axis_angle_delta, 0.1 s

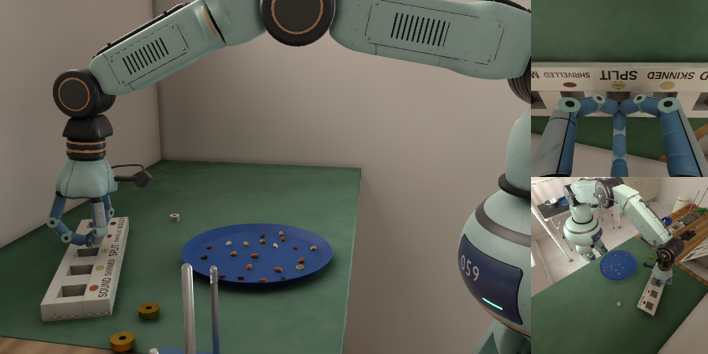R 658 -210 41, 8 -2 -100, 51 86 3, 5, tips 0 -11 132, 9 5 132, -9 5 133. Base. Camera 523 631 363, -19 -95 -25, -98 20 0

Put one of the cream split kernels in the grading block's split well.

position: 0.1 -0.1 -0.1; rotation: -0.17 -0.96 -0.24 0.4; gripper: 0.3; thumb: 0.0 0.0 0.0; index: -0.1 0.0 0.0; middle: 0.2 -0.1 -0.1
base: 0.0 0.0 0.0
